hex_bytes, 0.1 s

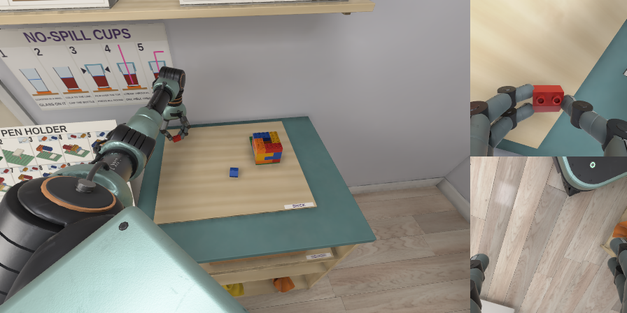R 383 854 -135, 0 100 0, -52 0 86, 126, tips 0 -75 146, 12 74 147, -12 74 147. L -238 588 648, -14 99 -9, -81 -17 -57, 27, tips 0 21 145, 12 -23 146, -12 -23 146. Base. Head 39 48. Camera 1463, 0 74 67, 100 0 0

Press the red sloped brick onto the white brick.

8008008008008008000008008008008008008008008008007FB8027FB800800800E7E8008008008008008008008008007F8817792800800
